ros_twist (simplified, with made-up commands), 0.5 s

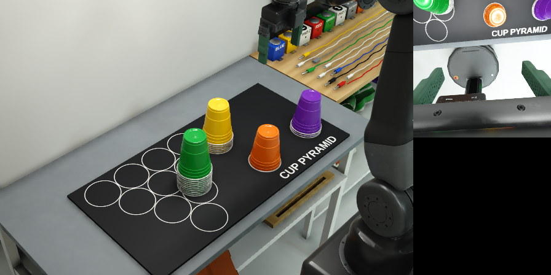R 487 -139 443, 0 0 -100, 0 -100 0, 110. Base. Camera -198 806 1143, 53 -55 -65, -70 -71 2

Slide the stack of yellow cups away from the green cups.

twist: {linear: {x: 0.061, y: -0.004, z: -0.077}, angular: {x: 0.00, y: 0.00, z: 0.00}}
gripper: {position: 0.110}
cmd_vel: {linear: {x: 0.001, y: 0.000}, angular: {z: 0.000}}
